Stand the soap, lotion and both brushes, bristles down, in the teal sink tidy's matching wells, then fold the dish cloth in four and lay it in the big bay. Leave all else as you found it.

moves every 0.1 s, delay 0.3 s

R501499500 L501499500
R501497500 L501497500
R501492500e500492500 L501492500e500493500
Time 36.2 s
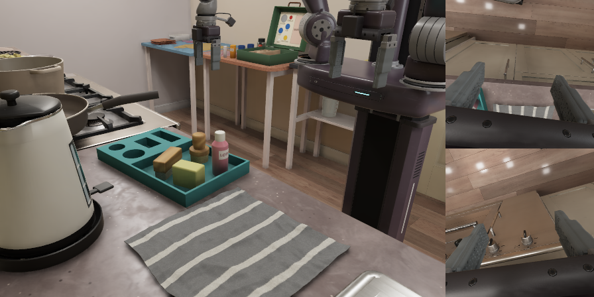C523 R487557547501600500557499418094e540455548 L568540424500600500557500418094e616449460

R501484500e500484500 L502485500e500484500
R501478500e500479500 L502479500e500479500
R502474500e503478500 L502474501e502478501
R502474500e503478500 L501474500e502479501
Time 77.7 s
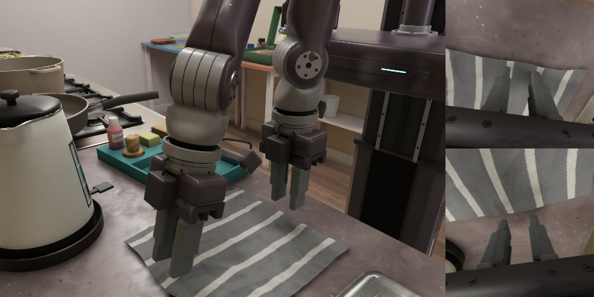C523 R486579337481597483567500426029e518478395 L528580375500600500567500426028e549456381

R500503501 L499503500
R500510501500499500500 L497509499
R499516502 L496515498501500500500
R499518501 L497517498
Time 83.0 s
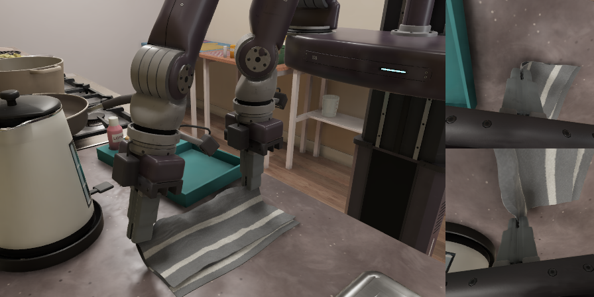C523 R471583353482597484568500426003e508476403 L512583390500600500567500426003e543463392

R497504504 L498505505
R500501503 L499501502
L500499501500500500500
R499499503 L499499503
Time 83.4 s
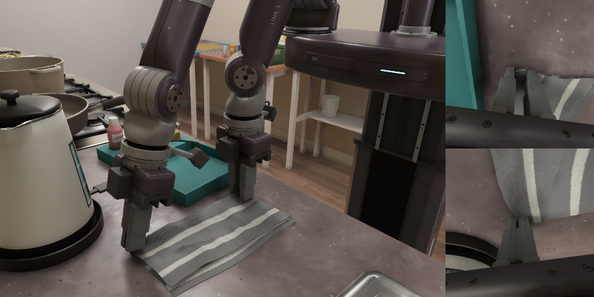C523 R467588357482597484568500426018e505479403 L509588394500600500567501426018e541469394

R495499508 L495499508
R492495511 L492495511
R493483510 L492482509
R498475508500498500500 L495473502500502501500
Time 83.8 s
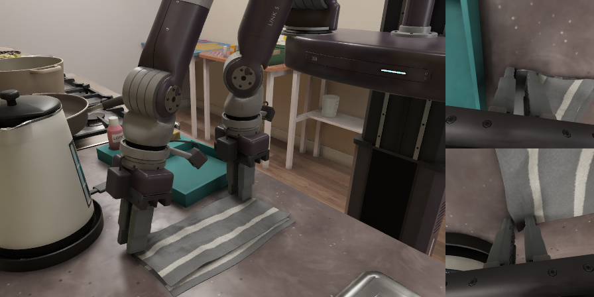C523 R466588358482597484567500426018e504479404 L508588395500600501567500426018e541469395

R507477507501493500500 L499478490499508501500
R513485507502489499500 L501486481498513502500
R514493506502485499500 L501493478498516503500
R513499506502483498500 L500498480498518503517
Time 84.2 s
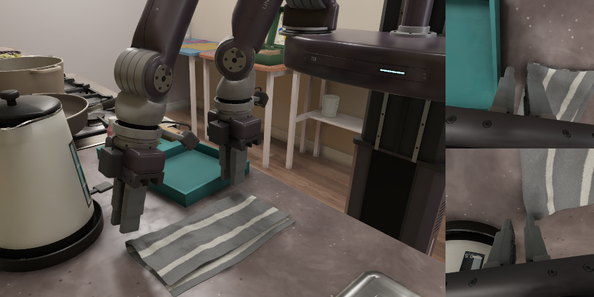C523 R465580362483597483571500430018e503471407 L505580396499600500563500422018e543463396

R511500506503482498500 L500499483498518503500
R511500507503482498517 L500499485499518503500
R511499506503482499500 L500498485499518503500
R511499505503482499500 L501498485499518504500
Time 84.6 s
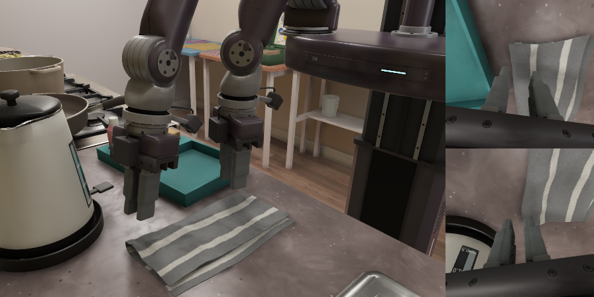C523 R470579365489598483586500449018e504467409 L505578387494600498541501409035e544461391

R510499505503482499500 L501499486499518504500
R510499506503482499500 L500499487499518503500
R510500506503482500500 L500499488499519504500
R509500505503482500500 L500498487500519504500
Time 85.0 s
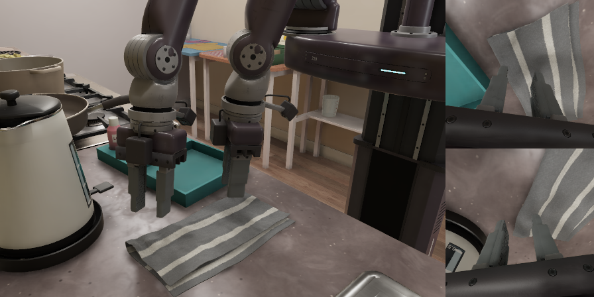C523 R474579367496599485597500474035e504466409 L505578381489599499514501401035e545460386

R509499505503482500500 L500498487500518504500
R509498505503482500500 L500499488500518504500
R509499506503482500500 L501499488500519503500
R509499506503482500500 L501499487501519503500
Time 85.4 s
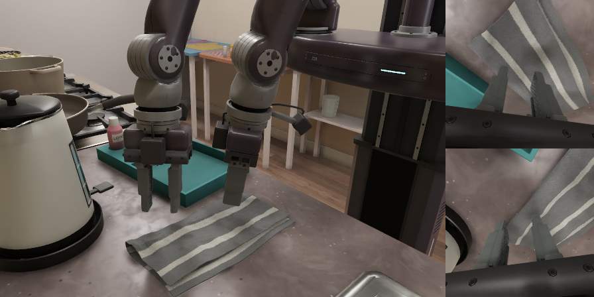C523 R478579369500599488600500501035e504466409 L505578375484599503487501401035e547460381

R509499505503482501500 L501498487501518503500
R510500506503482501500 L501498487501518503500
R510500506503482501500 L501498486502519504500
R510499506503482501500 L501499485502519503500
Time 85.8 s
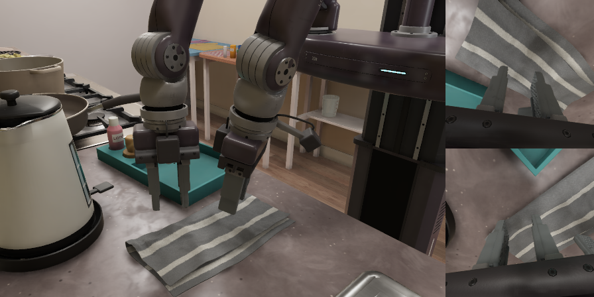C523 R482579372502600493596500529035e506465409 L505578370481598509460501408035e551462375

R511499507503483502500 L501499484502518503500
R511499508503483502500 L502499483502517503500
R511499507502485501500 L502499485501514502500
R509499505501489501500 L501498488501510501500
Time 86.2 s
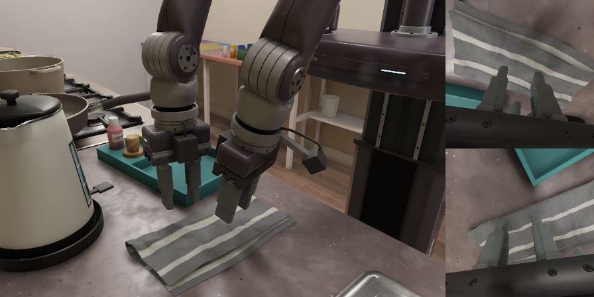C523 R486579374501600498585500553035e508464408 L505577363480596518436501423035e554466369

R506500504
L501499499
R501499501500500500500
hold
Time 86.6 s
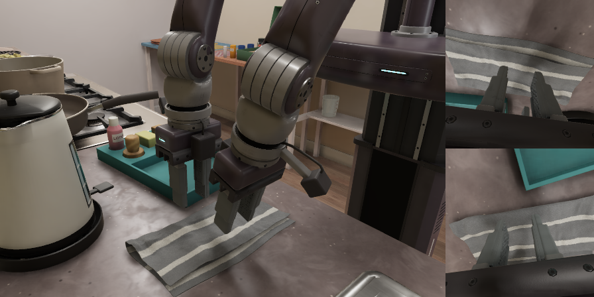C523 R489579376500600500575500567035e510462408 L505577357481595523425501434035e554468365

R501500500 L501501501
R501505500 L502506500499500501500
R502511500 L503511499
R503516499 L504515498
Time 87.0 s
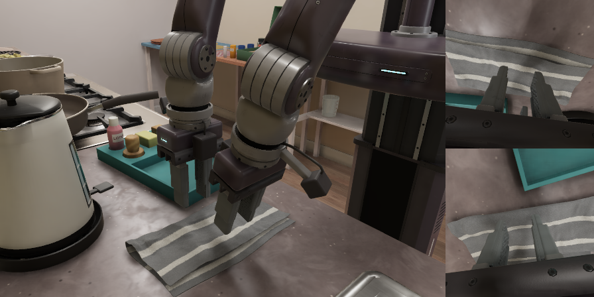C523 R489579376500600500574500567035e510462407 L505577358481596523425501433035e554468365

R503517498500500500500 L503517498
R502516500 L502516499
R501513501 L502514500
R501510501 L502510500
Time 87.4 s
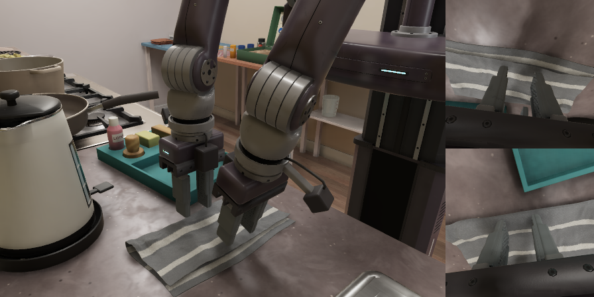C523 R490586376500600500574500567035e509468405 L506584357481596522425500434035e554473364

R501507501 L501507501
R501503501
L501503501
L501503501500500500500
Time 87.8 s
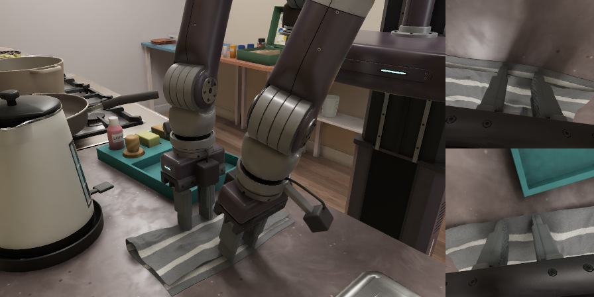C523 R490590376500600500574500567035e509471404 L506588356480596522425500433034e553476363

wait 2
R501504501500500500490 L501503501500500500490
R501505501500500500490 L501504501500500500490
R501505501500500500490 L501505501500500500490
R500505501500500500490 L501505501500500500490
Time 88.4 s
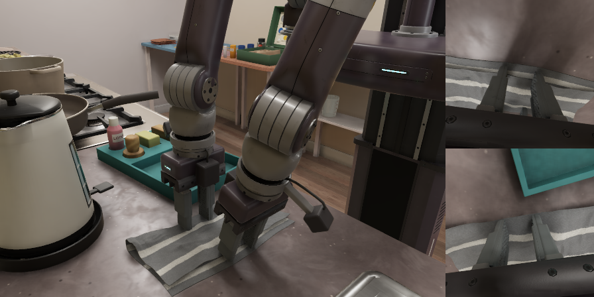C523 R490590376500600500574500567035e509472404 L507588356480596522425499433034e553477363

R500505500500500500491 L501505501500500500491
R500504501500500500492 L501504501500500500492
R501504501500500500495
R501503501 L502503501
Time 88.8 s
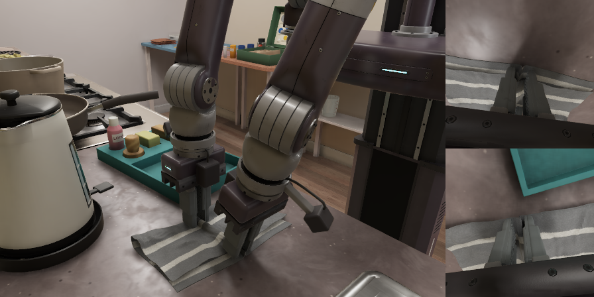C523 R490590376500600500574500567010e509472404 L506588356479596521425499433009e553477363

R501502501 L502502501
R501500501 L502500501
R501494502 L502495501
R501487502 L502488501
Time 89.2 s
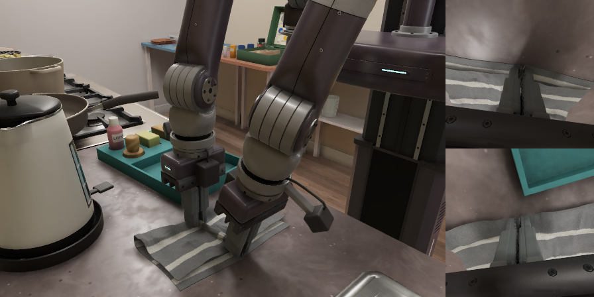C523 R490590376500600500574500567007e509472404 L506588356479595521426499433007e553477363

R500478502500500501490 L501477501
R500470502 L502469501
R501462502 L502462500
R501457502 L501458500500500499495
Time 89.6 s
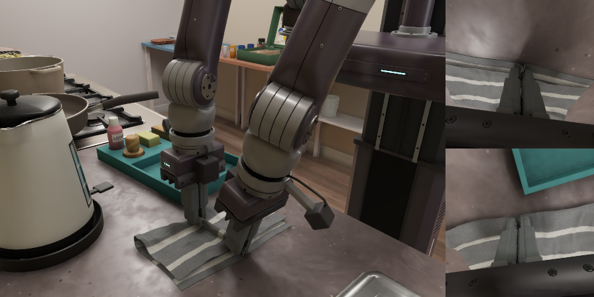C523 R490586376500600500574500567006e510467406 L507585356480595522426499433007e554472364

R500455501 L500456500
R500457501 L500456501
R501464501 L500463501
R501480501 L500480501
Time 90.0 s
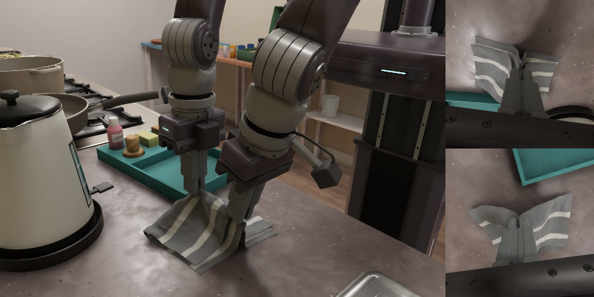C523 R490570376500600500574500567003e513453411 L507568356480596521426499433000e559459366

R500494500
L500500500
hold
hold
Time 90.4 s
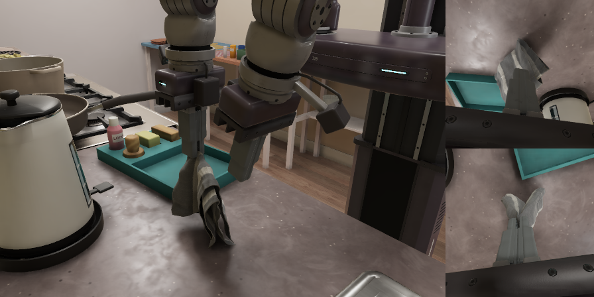C523 R490558376500600500574500567003e515447414 L507556356480596521426499433000e562453367

hold
hold
hold
hold
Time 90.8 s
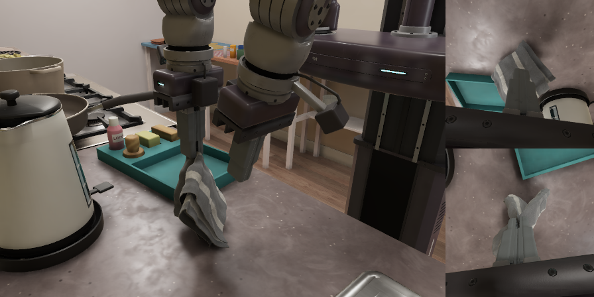C523 R490558376500600500574500567003e515447414 L507556356480596521426500433000e562453367

hold
hold
hold
hold
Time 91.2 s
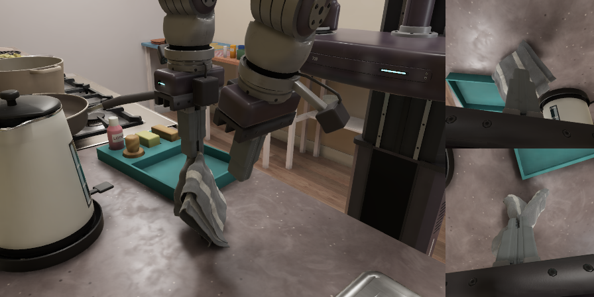C523 R490558376500600500574500567003e515447414 L507556356480596521426500433000e562453367

hold
L495500499500504500540
L490501498499509501540
L487502498499513502532
L486501498499515502500
L486501498499516502500
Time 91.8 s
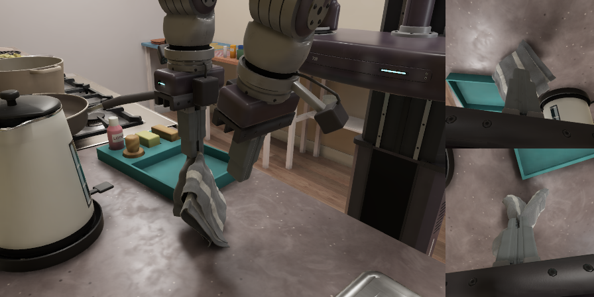C523 R490558376500600500574500567003e515447414 L505557355481596522423499436028e560454367

L487501498499517502500
L488501498499517503500
L488501498499517503500
L487502498500516503500
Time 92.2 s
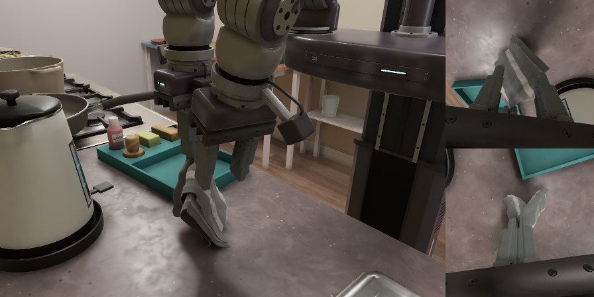C523 R490558376500600500574500567003e515447414 L499558354484596525410497456044e555460365

Re499502499 L486502497500516502500e485513494
L487501497500513502500e486510495
Re499501499 L489501498500509502500e489508496
L494500500e494505498
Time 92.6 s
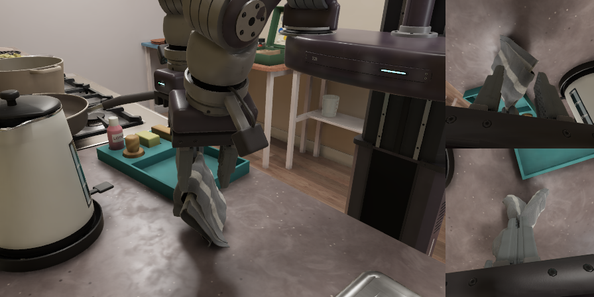C523 R490558376500600500574500567003e515447414 L493559353488595528402493480044e550465363

Re499502500 Le497502499
hold
L501499500
L501500500
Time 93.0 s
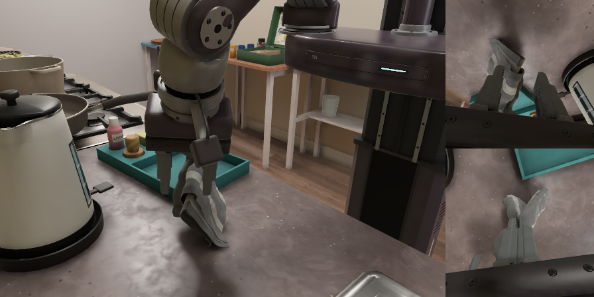C523 R490558376500600500574500567003e515447414 L489559352490595529401492491044e547467362

L501505502499501500500
Re499502499 L501511504e495504500
L501514506
L501515506
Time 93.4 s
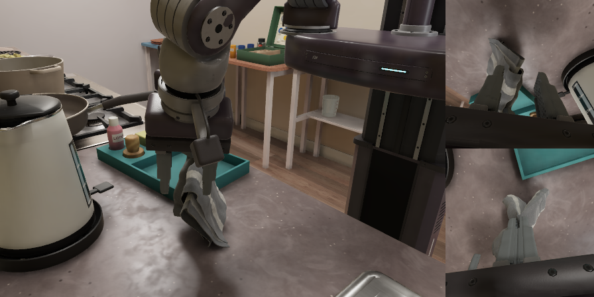C523 R490558376500600500574500567003e515447414 L489560352489595529401491491044e547468362

L502514505
L502512505500500501486
L501506503
L501501501500500500485
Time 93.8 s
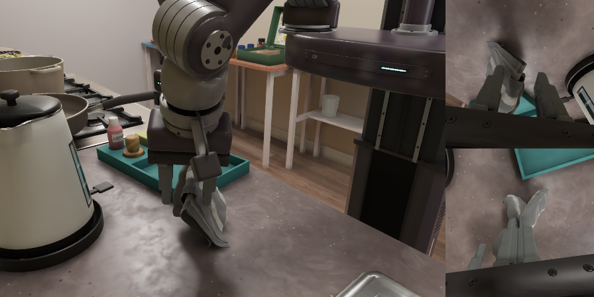C523 R490558376500600500574500567003e515447414 L489566354490595529401492492044e545470362

hold
L501500501500500500492
L501499501500500500492
hold
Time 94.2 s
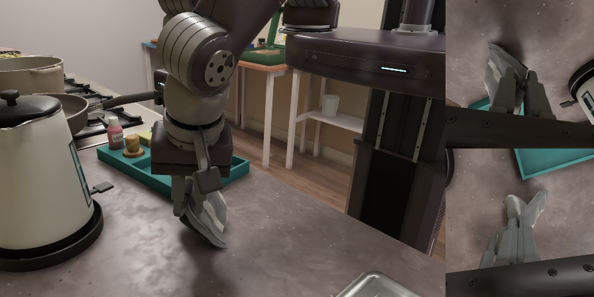C523 R490558376500600500574500567003e515447414 L489569355489595529401491492015e545472362

hold
L501500501
hold
L502498501500499500500
